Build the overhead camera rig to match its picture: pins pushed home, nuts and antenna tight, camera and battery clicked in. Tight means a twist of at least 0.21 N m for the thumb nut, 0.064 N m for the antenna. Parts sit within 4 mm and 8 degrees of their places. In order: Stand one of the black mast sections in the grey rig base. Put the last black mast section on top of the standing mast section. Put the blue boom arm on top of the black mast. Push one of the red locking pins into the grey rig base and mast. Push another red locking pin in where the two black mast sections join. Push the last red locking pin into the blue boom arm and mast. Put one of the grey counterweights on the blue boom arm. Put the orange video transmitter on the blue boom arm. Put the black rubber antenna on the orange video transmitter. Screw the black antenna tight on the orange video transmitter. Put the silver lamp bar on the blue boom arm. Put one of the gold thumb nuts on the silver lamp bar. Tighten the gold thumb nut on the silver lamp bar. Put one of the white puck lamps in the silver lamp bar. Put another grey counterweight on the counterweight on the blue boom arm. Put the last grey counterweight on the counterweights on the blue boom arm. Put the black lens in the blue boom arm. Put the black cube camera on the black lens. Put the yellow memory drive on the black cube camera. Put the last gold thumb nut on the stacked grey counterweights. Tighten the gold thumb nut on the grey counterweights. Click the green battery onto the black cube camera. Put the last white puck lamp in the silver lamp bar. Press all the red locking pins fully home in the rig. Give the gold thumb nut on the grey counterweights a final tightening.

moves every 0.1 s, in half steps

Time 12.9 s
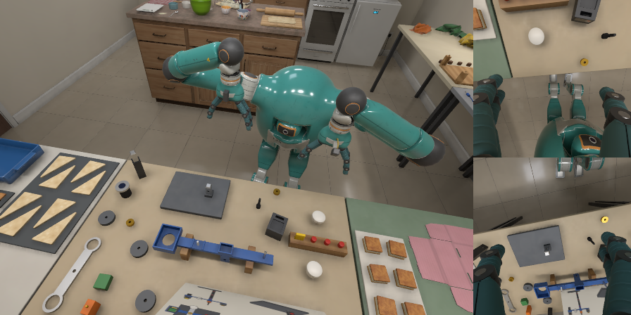C546 R495628412500600500595500467126t500425646i512574647m488574647e444605454 L573641378499600500405499533126t500575645i512426647m488426647e639618370

hold
R500494500 L500494500
R501482502e502480506 L501482502e500484503
R501468502498500501500e503464510 L501468502498500501500e502468506
R502454503e503456508 L501454502e502456509
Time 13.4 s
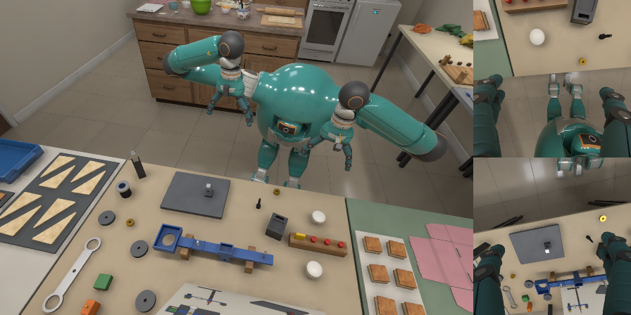C546 R495623413499600500595500467126t500425646i512574647m488574647e445601455 L573636378499600500405499533126t500575645i512426647m488426647e639614371

R501446504e505454504 L500446503e498450511
R500442503497500500500e508450507 L500442503498500501500e500446513
R500450500e506454508 L501450502e500452513
R501456502e506456508 L501456502e502456513
R501454502e507452510 L500452500e502452516
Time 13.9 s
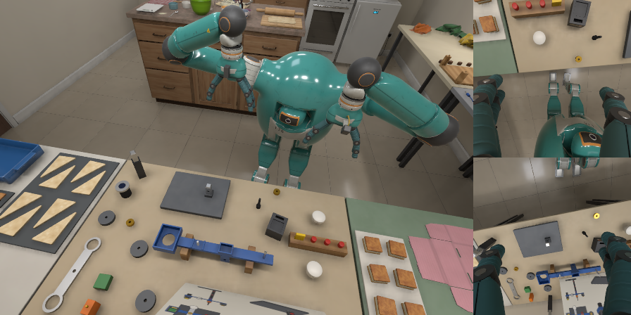C546 R495609413500600498595500467126t500425646i512574647m488574647e447588456 L573621379498600499405499532126t500575645i512426647m488426647e640601374

R501452502498500501500e508452511 L501452502497500500500e502450519
R501456502e510454513 L500456503e504452522
R501458502e512454516 L501458502e505452524
R500460500e514458515 L500460500e505456526
R499466498e515460516 L499466498503500500500e504458529
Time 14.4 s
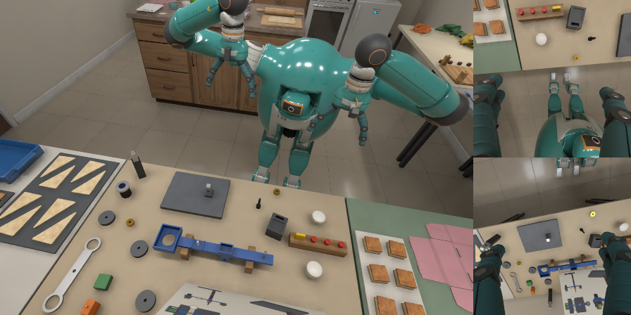C546 R495596414499600498595500468126t500425646i512574647m488574647e450576460 L573609379499600498405499533126t500575645i512426647m488426647e640588380

R498476494502500499500e517464520 L498478497e504464532
R497494492504500499500e516474515 L498494494503500498500e500480527
R497506492504500499500 L500508493503500498500
R498510494
R499504496
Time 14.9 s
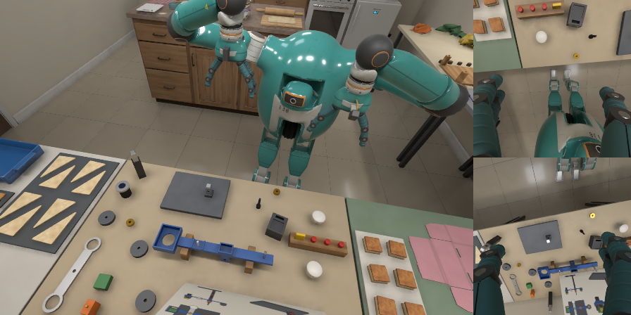C546 R494596412500600501595500467126t500425646i512574647m488574647e453571463 L573609378500600501405500532126t500575645i512426647m488426647e640584385

hold
L500492503
R494494509498500501500
R476490525492502503500e485482546
R453486545486504505500e473468590 L500498500
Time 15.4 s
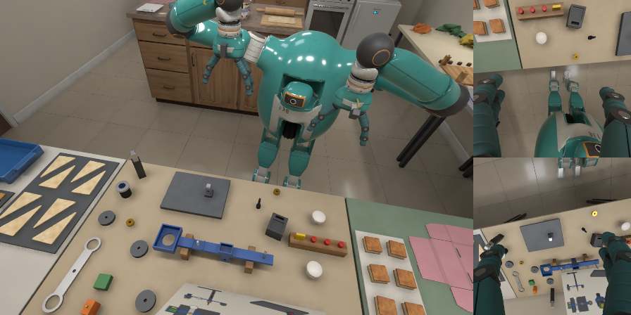C546 R491595415498600497594501466126t500425646i512574647m488574647e451570466 L573609377500600501405499532126t500575645i512426647m488426647e640584385

R434478569480506507500e468466628
R424478579479508508500e469488636
R424476579476508508500e475506631
R432484566480506507500e482520610
R450486550485504506500e493514585
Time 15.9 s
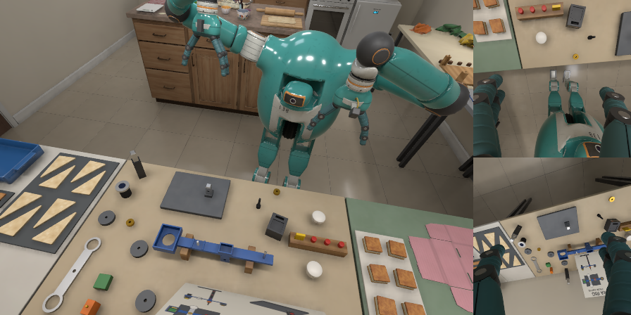C546 R472590434491597478592500461126t500425646i512574647m488574647e444568500 L573608378500600500405499532126t500575645i512426647m488426647e640583385

R468490534491504504500
R485492516
hold
hold
hold
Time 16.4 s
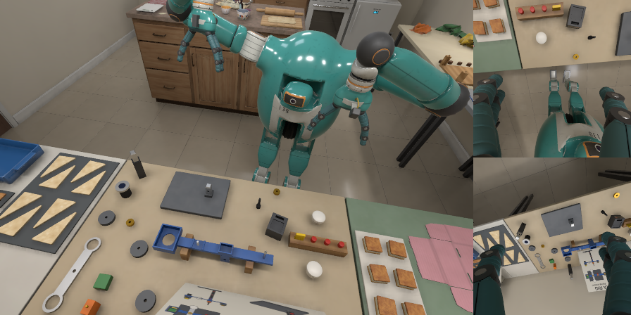C546 R469589436489596476591500459126t500425646i512574647m488574647e443569507 L573608378500600500405499532126t500575645i512426647m488426647e640584385

hold
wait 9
L500500503501500502500
L499502506504500502500
L499504508507502502500
L498506514509502506500
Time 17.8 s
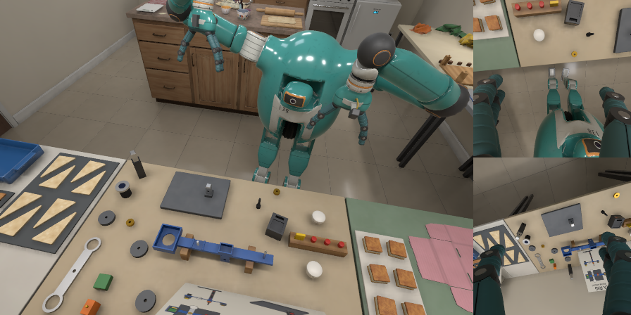C546 R469589436489596476591500459126t500425646i512574647m488574647e443569507 L573609379498600504406497533126t500575645i512426647m488426647e641584385

L497506520512502506500e513502500
L498506524516500508500e517500502
L496506528519500508500e517504502
L497506532521500512500e520508503
L496506538525500514500e522510503
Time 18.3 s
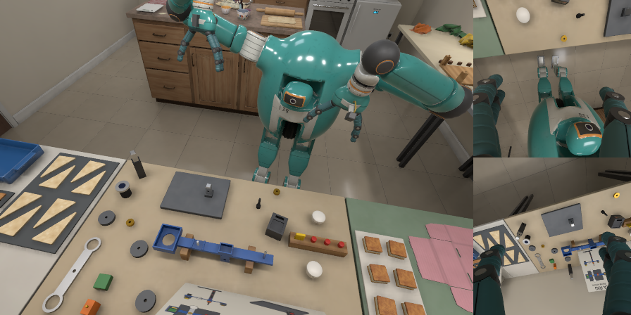C546 R469589437489596476591500459126t500425646i512574647m488574647e443569507 L571611387489597520407483532126t500575645i512426647m488426647e645586385

L495502544531500514500e525510504
L496498548534500515500e525510504
L495492551535498517500e528514504
L495486554538494517500e529514506
L496478555542492516500e532512506
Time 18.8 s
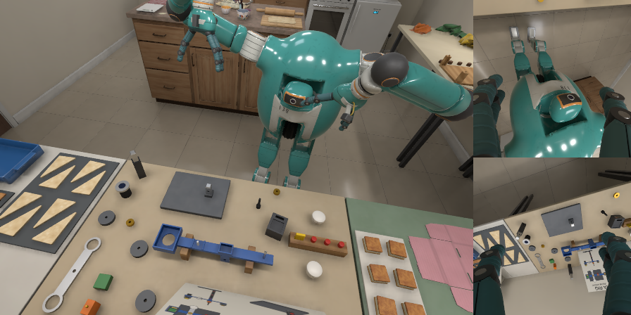C546 R469589436489596476591500459126t500425646i512574647m488574647e443569507 L569608401474583549410460520126t500575645i512426647m488426647e652589386

L496472555545492517500e533512508
L497464552549490519500e536514511
L496452548553486518500e537512513
L495446541556484515500e538514514
L494440532558480514500e538514514
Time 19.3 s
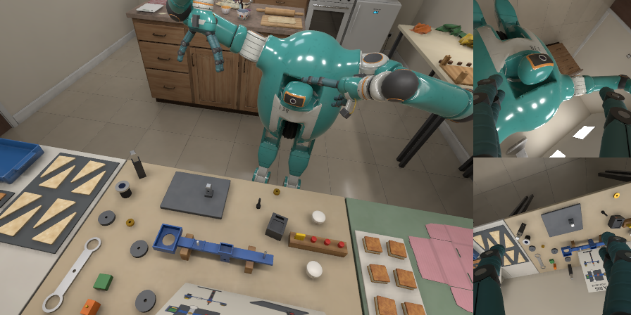C546 R469589437489596476591500459126t500425646i512574647m488574647e443569507 L568595415455547576418445486126t500575645i512426647m488426647e661592389

L494430522560478513500e540512517
L496428511563476511500e540514517
L495424496566474511500e543512521
L494424479568472507500e542510523
L497428462571470505500e542508526
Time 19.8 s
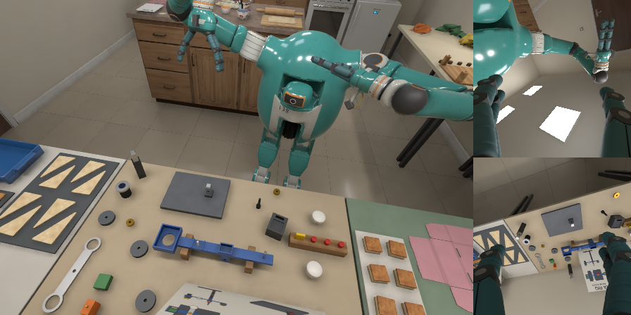C546 R469588437489596476591500459126t500425646i512574647m488574647e443569507 L566574414434496575432461438126t500575645i512426647m488426647e672594395

L498434447571468502500e543506528
R500502500 L496446431575466497500e540506527
L492456416575464494500e538500527
L486470404576460488500e532492526
L477490395572458483500e522486519
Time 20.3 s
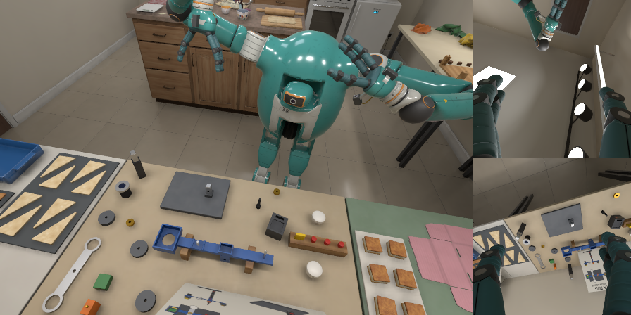C546 R469589436489596476591500459126t500425646i512574647m488574647e443569507 L563561390413462531459519411126t500575645i512426647m488426647e682594402

L471504397564456479500e514480515
L471514404551456475500e504478509
L480514413538456471500e502474509
L491518417527454470500e500474507
L502516426517456470500e500474507
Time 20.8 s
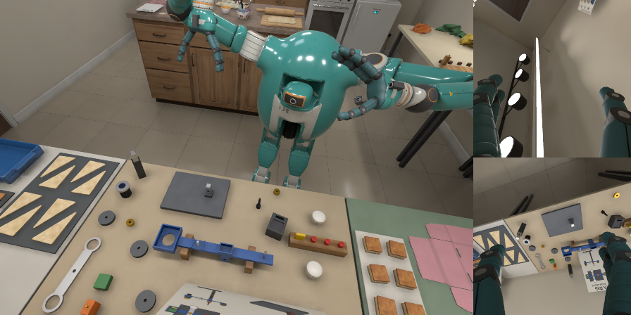C546 R469589437489596476591500459126t500425646i512574647m488574647e443569507 L558566365404481480505558419126t500575645i512426647m488426647e683588404

L512516436512460466500e502476509
L521518444510462463500e502476509
L528524457509466461500e502480509
L536524468510470460500e503478510
L542532479512476459500e503480510
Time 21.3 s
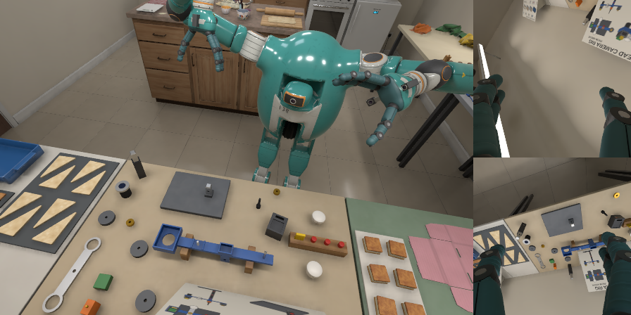C546 R469589437489596476591500459126t500425646i512574647m488574647e443569507 L566573352414516452548556433126t500575645i512426647m488426647e684582407

L544534489513480458500
L547530503513484458500
L550532513513488458500
L551532522513492458500
L552530529516496458500
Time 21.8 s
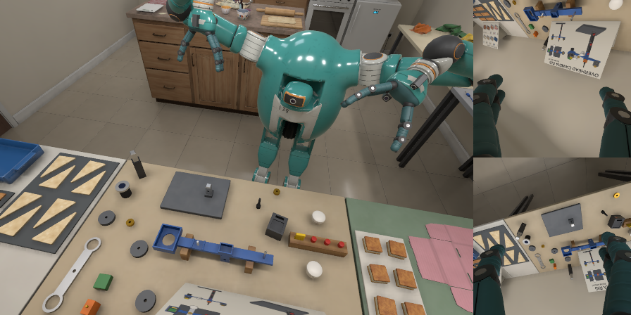C546 R469589437489596476591500459126t500425646i512574647m488574647e443569507 L579582355433552447574540446126t500575645i512426647m488426647e685576410

L553526535517500460500
L554522539516502461500
L554518542515504464500
L552514543514506465500
L551512545513506468500
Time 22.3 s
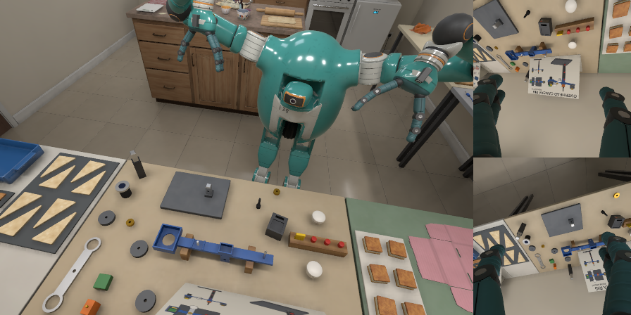C546 R469589437489596476591500459126t500425646i512574647m488574647e443569507 L594588367454578458582520447126t500575645i512426647m488426647e686573413

L548510544514508469500
L547506543514508472500
L545502541512508473500
L541502539512510476500
L536500535512510479500
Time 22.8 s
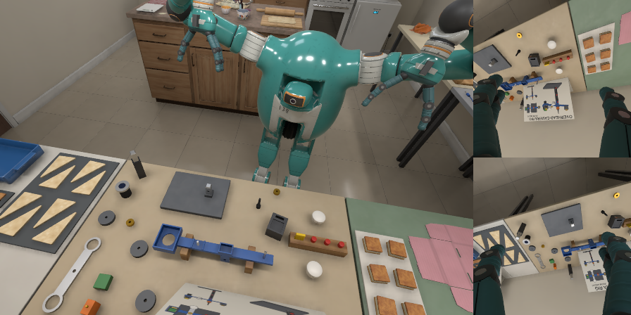C546 R469589437489596476591500459126t500425646i512574647m488574647e443569507 L607590379471591472581507441126t500575645i512426647m488426647e687571415

L533498531508508481500
L529498528508506484500
L525500524508506487500
L520498517506506488500
L515498514504504492500
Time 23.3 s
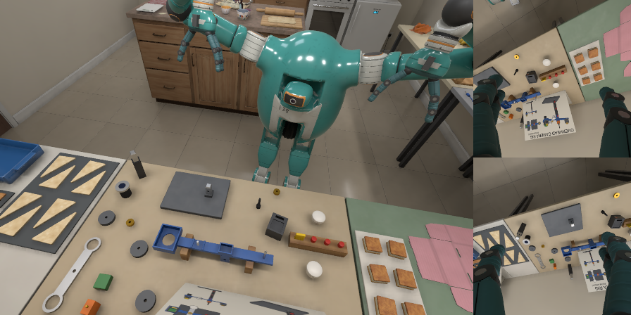C546 R469589437489596476591500459126t500425646i512574647m488574647e443569507 L614589386482596479577501437126t500575645i512426647m488426647e687570416

L510498510504502495500
L506498505502502496500
hold
hold
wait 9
L496504501t500499500i500501500m500501500
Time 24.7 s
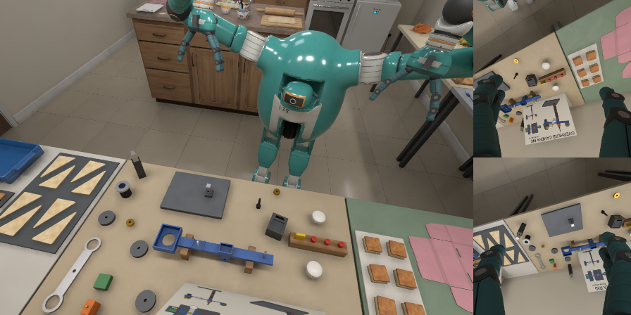C546 R469589437489596476591500459126t500425646i512574647m488574647e443569507 L615589387484597480577500436126t500575645i512426647m488426647e687570416

L476516501502498499500t500491500i500509500m500509500
L450530500503496498500t500488500i500512500m500512500
L423544497504494499500t500489500i500511500m500511500
L403556497506492498500t500492500i500511500m500511500e433496440
L396560500506492498500t500493500i500511500m500511500
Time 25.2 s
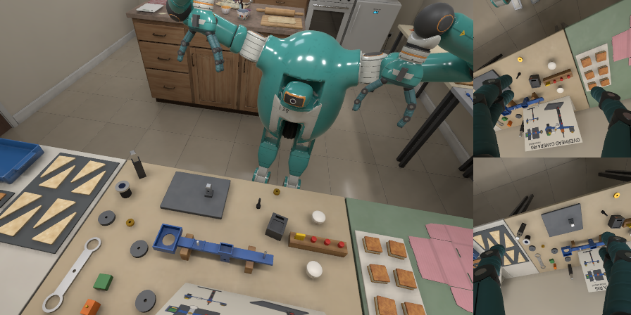C546 R469589436489596476591500459126t500425646i512574647m488574647e443569507 L599599386486598483580501439105t500562646i512440647m488440647e676570405

L394560502506492498500t500494500i500511500m500511500
L394562499506492498500t500494500i500511500m500511500
L394562499506492498500t500494500i500511500m500511500
L393562500506492498500t500493500i500511500m500511500e399514458
L394562499507492500500t500492500i500511500m500511500e398516466
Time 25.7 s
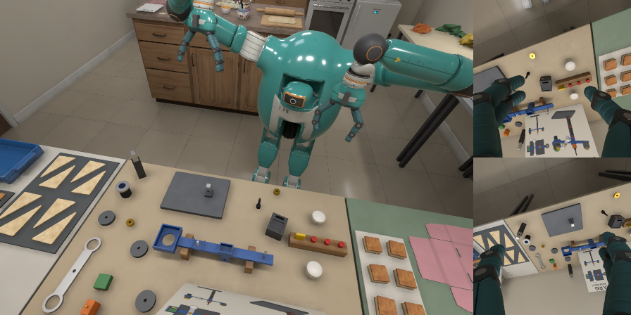C546 R469589436489596476591500459126t500425646i512574647m488574647e443569507 L571615386491599488584501446078t500552646i512457647m488457647e650572390

L394562499506492498500t500491500i500512500m500512500
L396562500506492498500t500491500i500510500m500510500
L393560500504492499500t500491500i500505500m500505500
L394562499506492498500t500491500i500503500m500503500
L394562499505492496500t500493500
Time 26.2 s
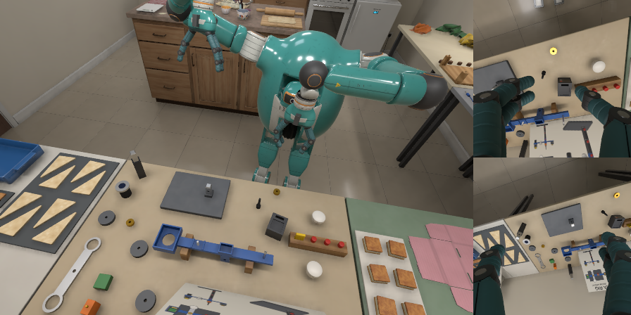C546 R469589437489596476591500459126t500425646i512574647m488574647e443569507 L542632386495600494588502453054t500539646i512468647m488468647e620580385

L394562499505492496500t500495499i500506499m500506499e389532515
L394562499503490498500t500497500i500501500m500501500e390532527
L396560498504492499500t500494499i500504499m500504499e392538536
L402556498504492499500t500497500i500498500m500498500e395540543
L414552499503492498500t500498500e403540547
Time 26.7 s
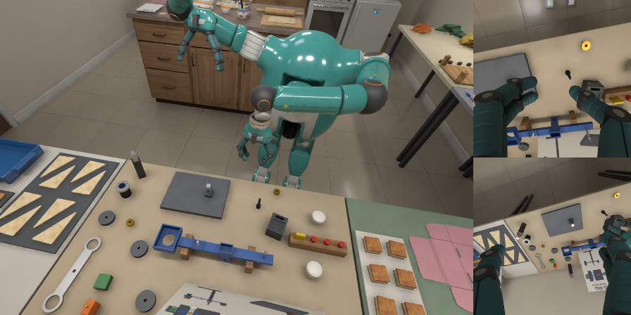C546 R469589437489596476591500459126t500425646i512574647m488574647e443569507 L514648385499600498592500460042t500531645i512472646m488472646e590590393

L434540499503494498500e423532545
L453526497
L476510495
L493502498
hold
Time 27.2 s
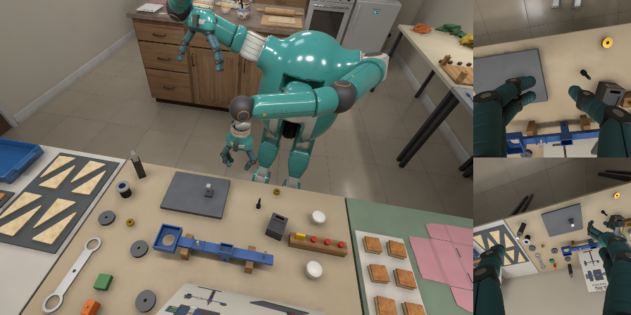C546 R469589437489596476591500459126t500425646i512574647m488574647e443569507 L504655385500600500593500463044t500531646i512470646m488470646e577595401

hold
hold
B505499493
L500500500 B514496482
B524493468
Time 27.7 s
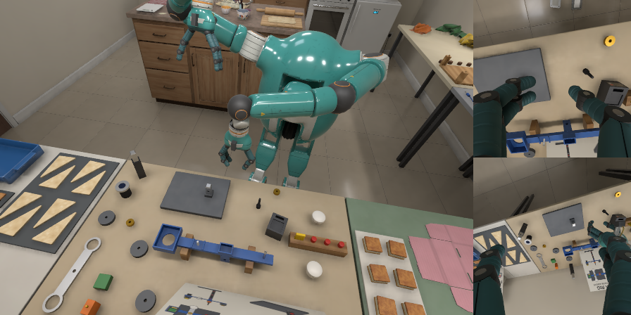C546 R467588438488596476590500457126t500425646i512574647m488574647e442569508 L501654385499600499592500461044t500531646i512470646m488470646e574595399

B532490457
B540487446
B546484437
B550483431
B554482427
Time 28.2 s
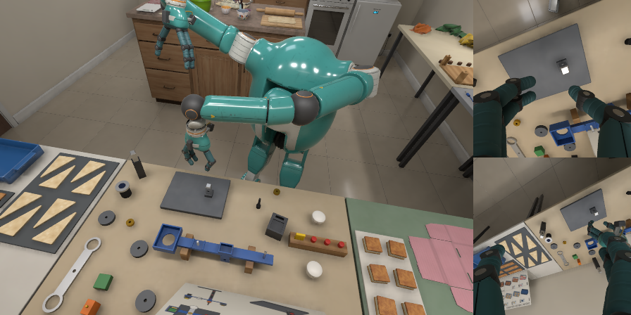C546 R444589443484596479580500439126t500425646i512574647m488574647e435569517 L466655385500600500582500443044t500531646i512470646m488470646e541595383

B556481424
B555481424
B553481426
B549483432
B544485439
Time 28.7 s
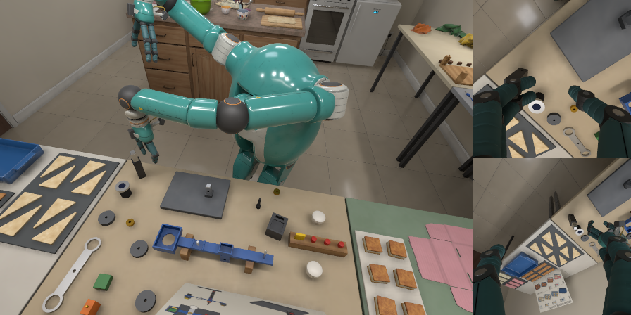C546 R416589457479596484560500420126t500425646i512574647m488574647e428569532 L421655396500600500563500422044t500531646i512470646m488470646e493595374

B538488448
B531490458
B522493471
B512497484
hold
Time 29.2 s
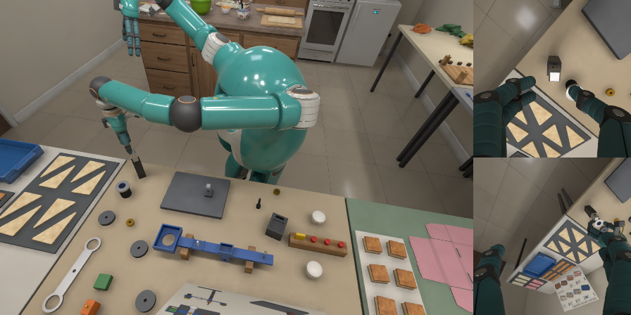C546 R403589468477596487548500412126t500425646i512574647m488574647e426569539 L400655406500600500552500414044t500531646i512470646m488470646e468595374

hold
hold
hold
hold
hold
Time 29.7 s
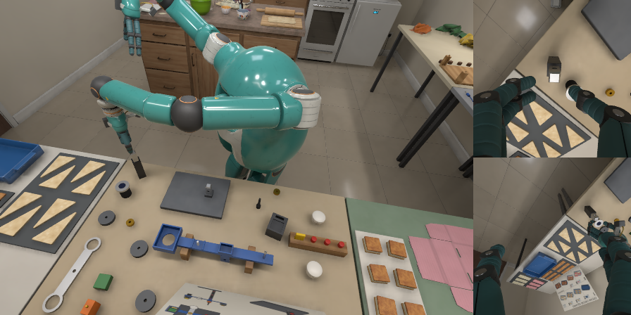C546 R404589468477596487548500412126t500425646i512574647m488574647e426569539 L401655406500600500552500414044t500531646i512470646m488470646e469595374

hold
hold
hold
hold
L506522501
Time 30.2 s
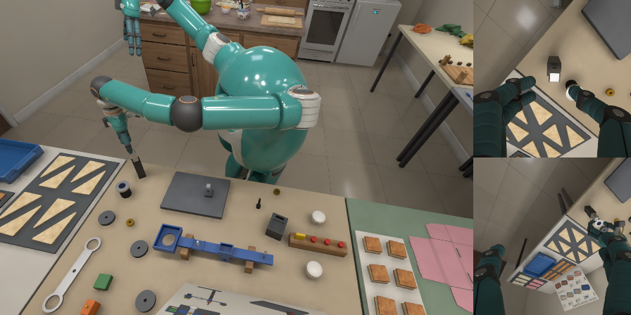C546 R404589468477596487548500412126t500425646i512574647m488574647e426569539 L401655406499600500552500414044t500531646i512470646m488470646e469595374

L510542500
L507548500
L503542500
L501542502
L501542502502500499500
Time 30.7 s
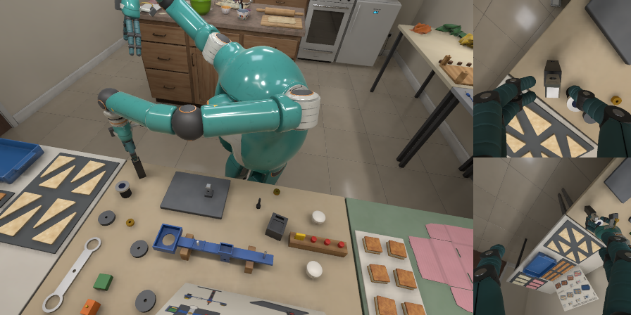C546 R404589468477596487548500412126t500425646i512574647m488574647e426569539 L402666406500600500552500414044t500531646i512470646m488470646e469602372

L501540502
L500540500t500496500i500504500m500504500
L500538500t500495500i500505500m500505500
L500536500t500495500
L500520500t500495500i500505500m500505500
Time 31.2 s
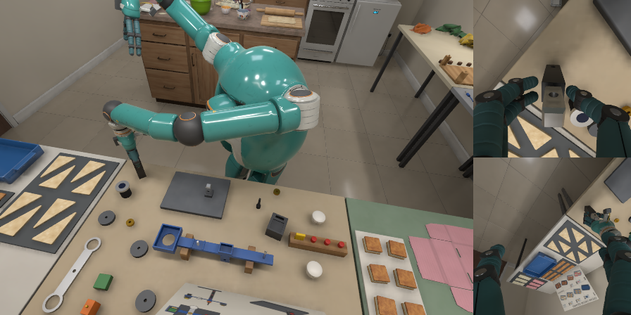C546 R404589468477596487548500412126t500425646i512574647m488574647e426569539 L402677406500600500552500414036t500527646i512474646m488474646e469608373

L500506500t500495500i500505500m500505500
Lt500495500i500505500m500505500
Lt500495500i500505500m500505500
Lt500499500i500501500m500505500
Lt500491497i500506498m500506498
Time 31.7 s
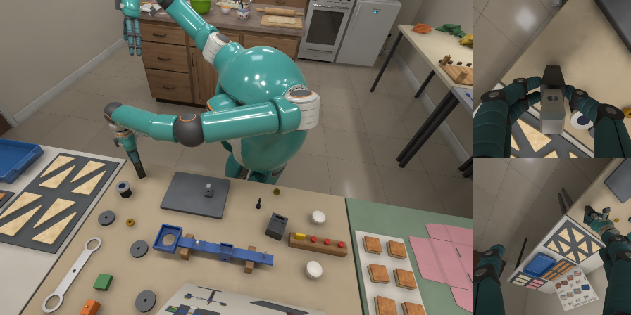C546 R404589468477596487548500412126t500425646i512574647m488574647e426569539 L402677406500600500552500414027t500523646i512479647m488479647e469609373

Lt500482493i500512496m500512496
Lt500475488i500517493m500517493
L500500500t500476490i500517494
Li500518493m500518493
Lt500477490
L500496500
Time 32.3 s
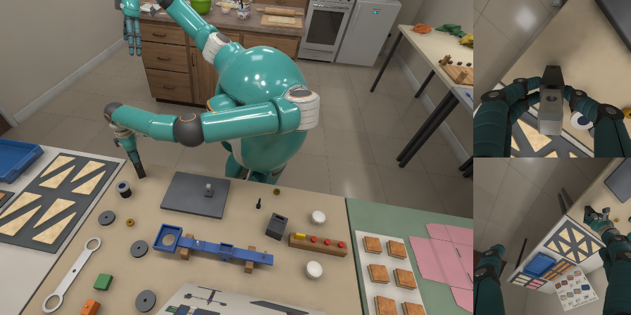C546 R404589468477596487548500412126t500425646i512574647m488574647e426569539 L402677406500600500552500414024t500521645i512479646m488480646e469609373

L502476499
L503448498500498500500e500462490
L514430495500494500500
L529422488500488500500
L553420478500478500500
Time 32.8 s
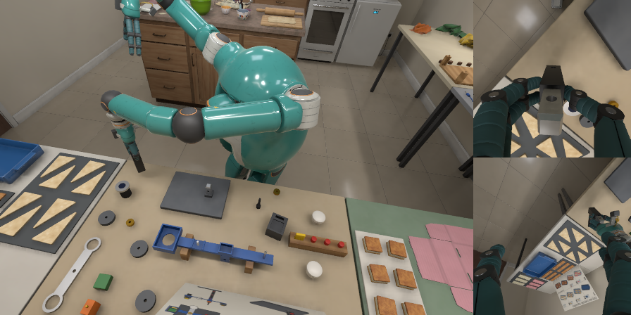C546 R404589468477596487548500412126t500425646i512574647m488574647e426569539 L405664405500600500556500417024t500521645i512479646m488480646e470600367

L573420468500470500500
L593432461500464500500e549446406
L607448456500462497500e561452405
L614464452500462497500e571464407
L619476452500462497500e577472413
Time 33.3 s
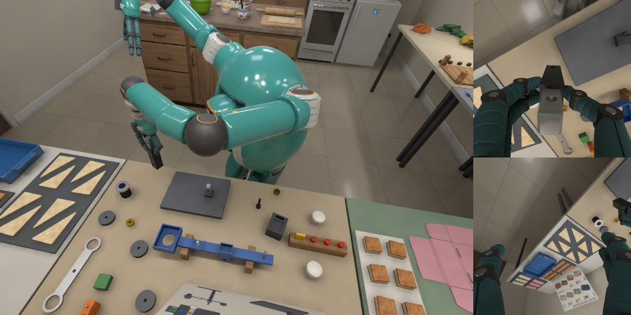C546 R404589468477596487548500412126t500425646i512574647m488574647e426569539 L430648394499600500579501439024t500521645i512479646m488480646e485587342

L620488450500462497500e582478419
L620496450500462497500e587484425
L620498453500462497500e593486433
L620500453500464497500e599486439
L609512456500466497500e596494448
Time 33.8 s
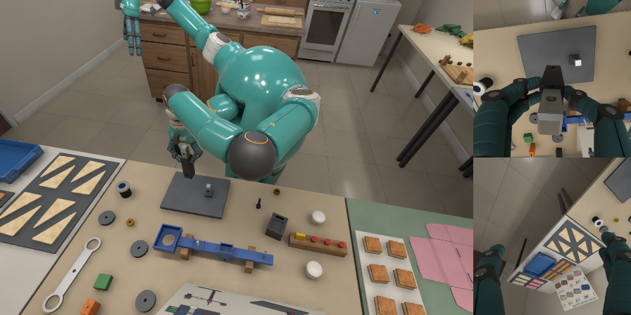C546 R404589468477596487548500412126t500425646i512574647m488574647e426569539 L463646382499600500595501469024t500521645i512479646m488480646e510582323

L594526462500472497500e585504459
L558536477502482499500e549514476
L521544492e512522489
L502530499
L498508501
